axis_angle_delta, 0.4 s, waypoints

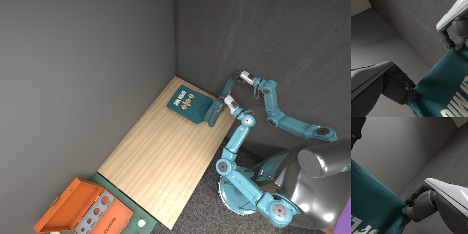R 640 -272 448, 69 5 -72, 72 5 69, 0, tips 14 33 123, 21 48 125, 4 48 126. L 604 -81 449, 69 -11 -72, -71 10 -69, 1, tips 15 -32 124, 21 -48 125, 4 -49 126. Base. Camera 417 499 1385, 30 -30 -91, -73 -69 -2

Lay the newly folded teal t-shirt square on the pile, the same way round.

right position: -0.7 -0.3 -4.6; rotation: -0.03 0.99 -0.16 2.1; gripper: 0.0; thumb: 0.6 3.9 -2.0; index: -0.4 -2.8 -1.6; middle: 0.2 -1.4 -0.9
left position: -0.6 -0.2 -4.7; rotation: 0.24 0.97 0.01 2.4; gripper: 0.0; thumb: 0.5 -4.2 -2.2; index: -0.4 2.7 -1.6; middle: 0.2 1.6 -1.0
